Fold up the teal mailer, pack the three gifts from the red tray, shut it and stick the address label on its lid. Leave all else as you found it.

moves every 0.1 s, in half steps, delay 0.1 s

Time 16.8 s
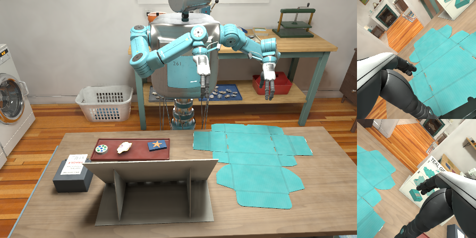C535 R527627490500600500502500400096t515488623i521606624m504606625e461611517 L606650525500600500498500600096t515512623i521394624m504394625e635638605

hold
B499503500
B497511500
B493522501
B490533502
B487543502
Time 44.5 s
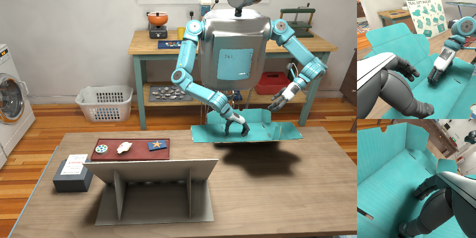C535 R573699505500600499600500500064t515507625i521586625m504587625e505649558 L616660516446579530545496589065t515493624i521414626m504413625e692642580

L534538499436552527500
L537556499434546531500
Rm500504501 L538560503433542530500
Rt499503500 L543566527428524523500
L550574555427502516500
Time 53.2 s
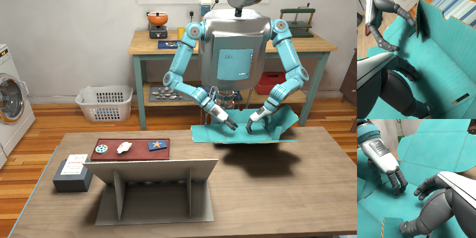C535 R570691518566570526533504406064t516508624i521587625m504587625e492666590 L603697511522597502597478512064t515493624i521416625m505413625e661649564

R385482496485548513500 Li500486499m499496501
R387494506492542509500t499499500 Li500485499
R407500478515526493500
R429502441536510476500
R445498415547500465500 Li500484498
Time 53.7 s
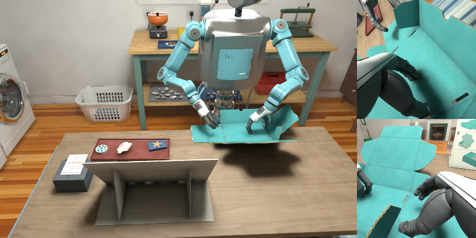C535 R545687515567574502501502400064t516508624i521587625m504587625e482664603 L604697511522597502597478512065t515493624i521415626m504412625e661648564

R460496412550496462500
R470496422544494465500 Lm499497501
R474498431539496468500 Li500483498
R483510437531496477500
R496538438511496491500
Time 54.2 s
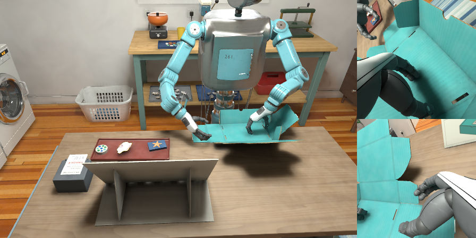C535 R535685495586542529511541409064t516507624i521587625m504587625e487656576 L604697511522597502597478512065t515493624i521415625m504412625e661648564

R519550451497498503500 Li500483498
R553534476499500504500
R565508504502502504500 Lm499498501
R539482532499504510500 Li500482498
R513464551495504514500
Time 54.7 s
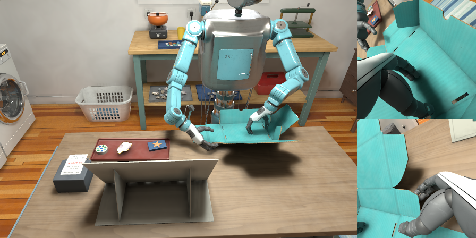C535 R544691487587537533515545412064t516507624i521587625m504587625e498652564 L604697511522597502597478512065t515493624i521414625m504412625e661648564

R516458559495504520500i500499501
R536460561496504524500 Lm499498502
R558468552499510530500 Li500481498
R575482541501518531500i501497500
R583496521503526525500 Li501482498m499498501
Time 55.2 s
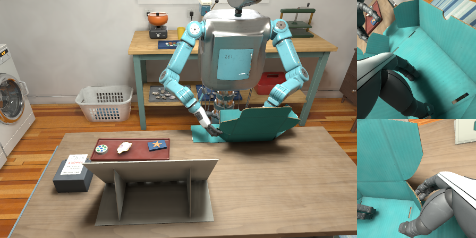C535 R551682502578557526499543410065t516507624i521588626m504587625e487658578 L603696511522597502597478512065t515493624i521413625m504413626e661648564

R586508502508530518500i501497500
R583520488506534517500
R569524485502532516500 Li501484497
R510500507496504502500 Lm499499500
R451470528492474482500
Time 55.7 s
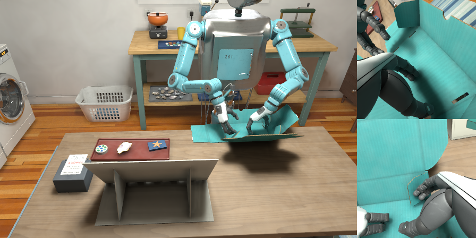C535 R572684503571571507466542416064t516507624i522585626m504587625e501662574 L604696511522598502597478512066t515493624i521412626m504412626e661648564

R440458523480470457500i500501500
R463458504470480436500 Li500485498
R481464488463488426500i499502500 Li500485498
R487470473464496425500e518530553
R489488448476502436500e551530513
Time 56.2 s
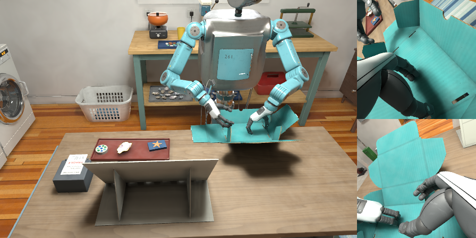C535 R564673507591539511499530405064t515507624i521586626m504587625e488664589 L604696511522598502597478512066t515493624i521412625m504413625e661648564

R493504429487504452500 Li500486498m499499500
R497506448495502473500
R499504480 Li501486499m500500501
hold
Li500487499
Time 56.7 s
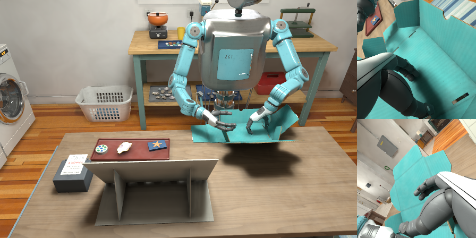C535 R563671496600505507507517402065t515507624i521587626m504587625e499668587 L603697511522598502597478512066t515493624i521412625m504413625e661649564

hold
hold
R500504494
Li500487499m500499500
hold
hold
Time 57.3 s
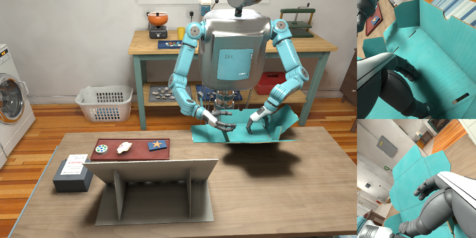C535 R563671496600505507506517402065t515507624i521587626m504587625e499668587 L603696511522598502597478512066t515493624i521413625m504413626e661648564

R500520489506500500500
R501536484508502500500
R501534499508500500500 Li500488499
R499524521507500501500
R495512537501500501500
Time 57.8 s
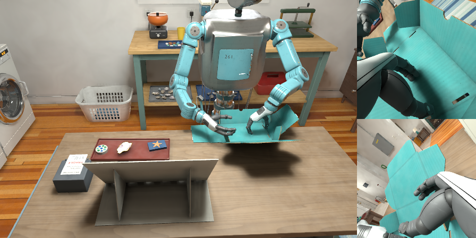C535 R563677495600505507506522403065t515507624i521587626m504587625e501668586 L603696511522598503597478512066t515493624i521413626m504413626e661648564

R497504544494500500500
R497504550
R497506550m498499500
R497510550506500500500
R498512545511500500500m497499500 L503516503
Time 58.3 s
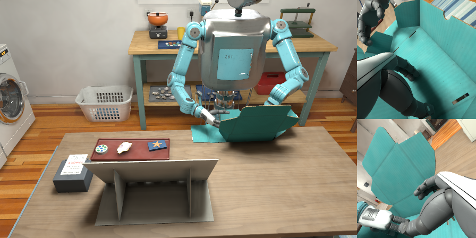C535 R562676508600506506505519402065t515507624i521587626m506587625e497671597 L603696511522598502597478512066t515493624i521413626m504413626e661648564

R499512530517500500500 L502470507i499488498
R499512513520498499500 L495420514500498497500i499489498
R499512504514498500500m497501500 L471406545495492511500i500503500m500501500
R499512501508500500500m496502500 L450434585492490526500i501510501
Rm496503500 L443464609491488530500i501510501
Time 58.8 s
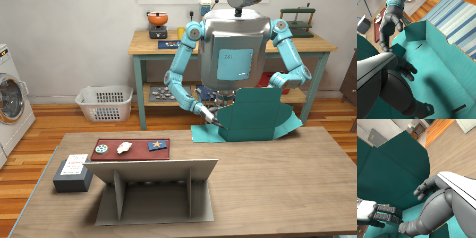C535 R562677513600506507505528404063t515507624i521587626m506584625e492670603 L599682518517599501597483516070t515493624i521404624m504413626e664647564

Rm496504500 L447482620492488528500i500507501
Rm495504500 L461498628496494518500
Rm495505499 L479514624500498508500
L492546578
Rm495505499 L499570524
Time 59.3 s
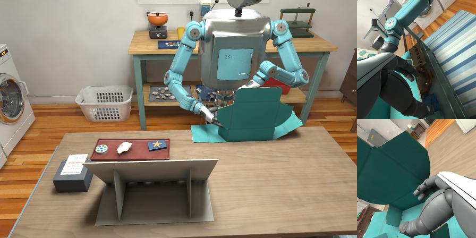C535 R562677513600506506505528404064t515507624i521587626m505585625e492670603 L589681549500600496597501523065t515493624i521413626m504413626e672659581

L501550482
R501516501504498498500m495505500 L502514458
R502524504487498496500 L501492446
R502534507467498497500m495505500 L503492450
R500540508453500497500 L503494467
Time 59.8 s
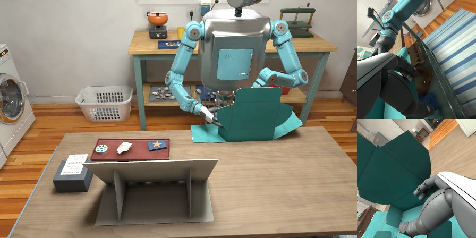C535 R562678513600506506505518402064t515507624i521587626m504586625e494671604 L589688543500600497597501523065t515493624i521413626m504413626e672660583

R502540507452500496500m496505500 L507498487500504503500
R513530501469498495500 L531494508499522516500m500499499
R525520497m496503500 L561488522499542530500e572484541
R531516494t493499500m497501500 L577484526498552537500m500499500e576478548
R530516495t491499500m497500500e505500491 L578486525497550538500e565478545
